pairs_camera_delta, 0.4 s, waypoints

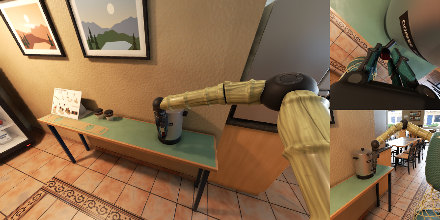R -15 153 758, 5 79 61, 97 -18 15, 28. Base. Camera 1453, 0 -87 -50

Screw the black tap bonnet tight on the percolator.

position x=+0 y=+0 z=+0 rotation rx=-2.9 ry=-38.5 rz=-29.4 | base forward=+0 left=+0 turn_left=+0.0
